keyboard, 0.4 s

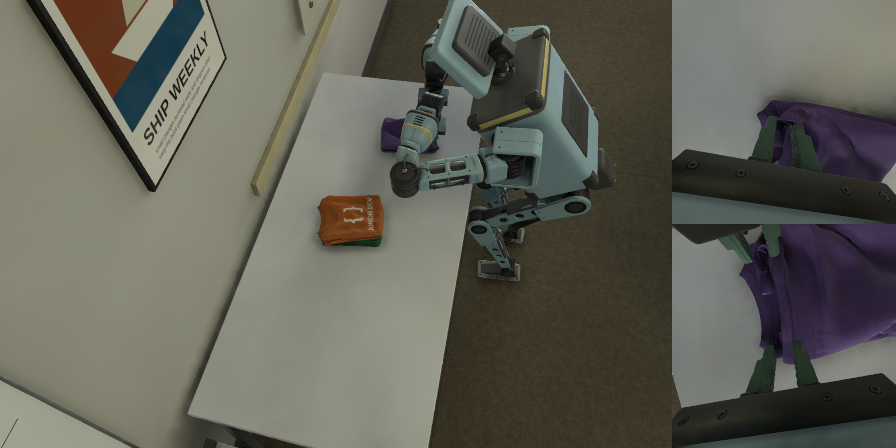R 208 1594 1517, -5 97 -24, -99 -1 16, 22. L 190 1594 1397, 0 100 4, -98 -1 18, 20. Base. Camera 1638, -9 83 55, 99 10 0

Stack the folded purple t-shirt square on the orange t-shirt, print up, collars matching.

R> a7 r27 w2 l1 z3 L> a7 r27 w1 l1 z15
